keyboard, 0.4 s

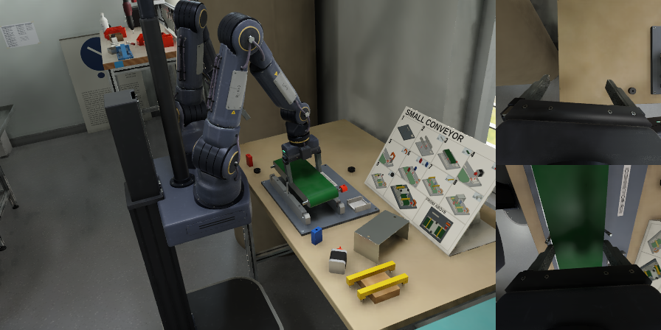R 115 673 1155, 9 100 3, 94 -10 33, 94. L -84 614 1615, 46 88 11, 23 0 -97, 110. Base. Camera 789, -5 47 88, 99 11 0

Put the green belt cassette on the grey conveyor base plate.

R> f22 x8
